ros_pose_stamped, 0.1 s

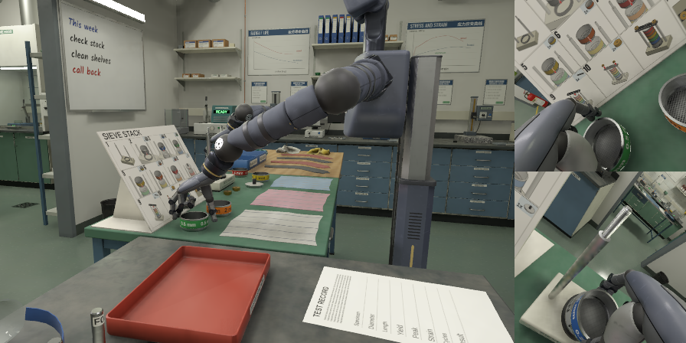R 636 -53 937, 0 0 -100, 100 -1 0, 70, tips 15 5 125, 24 90 126, 6 91 125, -10 43 56, -22 42 51. L 517 447 855, 0 0 -100, -100 0 0, 96, tips 15 9 124, 23 -103 125, 6 -104 125, -10 -40 66, -21 -39 59. Base. Camera 118 1311 1150, 25 -95 -18, -97 -25 1
right_pose: {position: {x: 0.6359, y: -0.0531, z: 0.9371}, orientation: {x: -0.710, y: -0.704, z: 0.000, w: 0.000}}
right_gripper: {position: 0.0700}
right_thumb: {thumb_x: 0.0154, thumb_y: 0.0051, thumb_z: 0.1250}
right_index: {index_x: 0.0238, index_y: 0.0896, index_z: 0.1258}
right_middle: {middle_x: 0.0056, middle_y: 0.0907, middle_z: 0.1250}
right_ring: {ring_x: -0.0103, ring_y: 0.0429, ring_z: 0.0556}
right_little: {little_x: -0.0220, little_y: 0.0417, little_z: 0.0506}
left_pose: {position: {x: 0.5175, y: 0.4474, z: 0.8546}, orientation: {x: -0.706, y: 0.708, z: -0.001, w: 0.001}}
left_gripper: {position: 0.0960}
left_thumb: {thumb_x: 0.0151, thumb_y: 0.0095, thumb_z: 0.1237}
left_index: {index_x: 0.0233, index_y: -0.1033, index_z: 0.1251}
left_middle: {middle_x: 0.0060, middle_y: -0.1038, middle_z: 0.1254}
left_ring: {ring_x: -0.0098, ring_y: -0.0404, ring_z: 0.0658}
left_little: {little_x: -0.0215, little_y: -0.0390, little_z: 0.0594}
base: {forward: 0.0000, left: 0.0000, turn_left: 0.000}

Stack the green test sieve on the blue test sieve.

right_pose: {position: {x: 0.6456, y: -0.0536, z: 0.9360}, orientation: {x: -0.710, y: -0.704, z: -0.003, w: -0.001}}
right_gripper: {position: 0.0552}
right_thumb: {thumb_x: 0.0178, thumb_y: 0.0401, thumb_z: 0.1200}
right_index: {index_x: 0.0229, index_y: 0.0716, index_z: 0.1250}
right_middle: {middle_x: 0.0058, middle_y: 0.0736, middle_z: 0.1223}
right_ring: {ring_x: -0.0107, ring_y: 0.0423, ring_z: 0.0561}
right_little: {little_x: -0.0212, little_y: 0.0409, little_z: 0.0511}
left_pose: {position: {x: 0.5176, y: 0.4475, z: 0.8544}, orientation: {x: -0.706, y: 0.708, z: -0.002, w: 0.002}}
left_thumb: {thumb_x: 0.0151, thumb_y: 0.0096, thumb_z: 0.1243}
left_index: {index_x: 0.0232, index_y: -0.1033, index_z: 0.1252}
left_middle: {middle_x: 0.0059, middle_y: -0.1040, middle_z: 0.1253}
left_ring: {ring_x: -0.0099, ring_y: -0.0404, ring_z: 0.0653}
left_little: {little_x: -0.0211, little_y: -0.0391, little_z: 0.0589}
